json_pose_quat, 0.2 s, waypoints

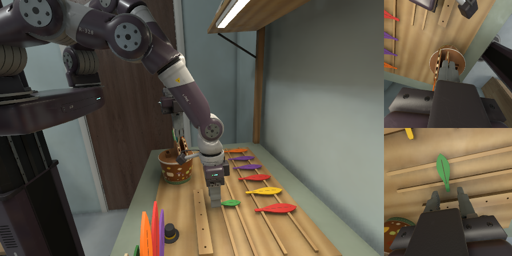R 539 -161 47, 3 0 -100, 0 -100 0, 40. L 443 -35 219, 0 0 -100, -98 -21 0, 2. Base. Camera 474 -621 413, 2 96 -30, 100 -5 -6
{"right": {"position": [0.539, -0.161, 0.047], "rotation": [0.001, -1.000, 0.001, -0.016], "gripper": 0.040}, "left": {"position": [0.443, -0.035, 0.219], "rotation": [0.003, -0.779, 0.627, 0.000], "gripper": 0.002}, "base": [0.000, 0.000, 0.000]}

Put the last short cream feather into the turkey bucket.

{"right": {"position": [0.540, -0.162, 0.044]}, "left": {"position": [0.444, -0.034, 0.218], "gripper": 0.005}}
